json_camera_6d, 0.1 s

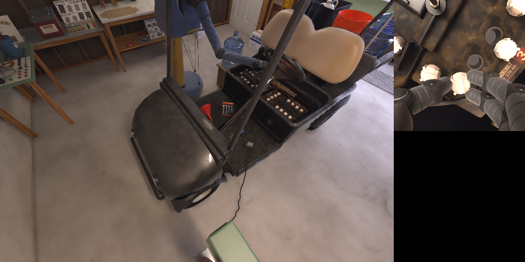R 717 -547 1948, -1 59 81, 88 39 -28, 20, tips 0 -22 176, 15 20 177, -15 21 178. Base. Camera 1822, 0 -59 -81
{"arm": {"position": [0.717, -0.547, 1.948], "rotation": [0.478, -0.709, 0.519, 0.878, 0.390, -0.277], "gripper": 0.020, "thumb": [0.000, -0.022, 0.176], "index": [0.015, 0.020, 0.177], "middle": [-0.015, 0.021, 0.178]}, "base": [0.000, 0.000, 0.000]}

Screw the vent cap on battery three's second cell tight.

{"arm": {"position": [0.707, -0.533, 1.941], "rotation": [0.136, -0.803, 0.580, 0.991, 0.112, -0.078], "gripper": 0.005, "thumb": [0.000, 0.002, 0.165], "index": [0.015, 0.001, 0.170], "middle": [-0.015, 0.000, 0.170]}, "base": [0.000, 0.000, 0.000]}
